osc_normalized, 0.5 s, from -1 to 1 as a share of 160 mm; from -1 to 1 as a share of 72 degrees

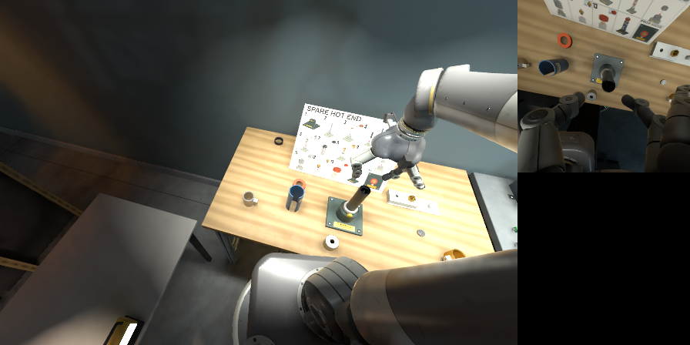R 390 -151 1097, 3 1 -100, -4 -100 -1, 64, tips 0 -45 176, 30 122 160, 0 42 178, -30 122 159. Base. Head 4 55. Camera 12 162 1605, 58 4 -82, 7 -100 0

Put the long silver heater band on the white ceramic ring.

[0.039, 0.469, 0.308, -0.007, -0.001, 0.545, 0.16, 0.000, 0.000, 0.000, 0.000, 0.000, 0.000, 0.000, 0.000, 0.000, 0.000, 0.000, 0.000, 0.000, 0.000, 0.000, 0.000, 0.000]
